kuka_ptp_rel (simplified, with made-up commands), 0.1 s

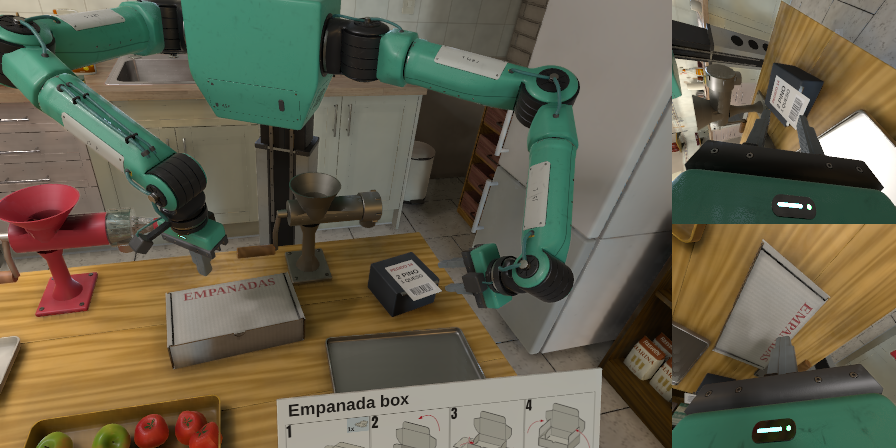R joints 94 7 -112 85 106 -70 -95, 540 58 162, -17 3 -99, -21 -98 1, 0. L joints 84 76 -116 79 -47 96 133, 396 521 144, -52 -60 -61, 39 46 -80, 40. Torso joints 764. Base. Camera 1101 413 717, -81 -15 -57, -23 97 7

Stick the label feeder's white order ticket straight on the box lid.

R: PTP_REL {A1 -0.13, A2 -0.47, A3 0.22, A4 -0.63, A5 0.19, A6 -0.50, A7 -0.91}
R: GRIP(0.1)
L: PTP_REL {A1 0.01, A2 0.08, A3 0.01, A4 0.08, A5 -0.03, A6 -0.01, A7 0.00}
SET_base({forward -2.3, left 4.8, turn_left -0.72})
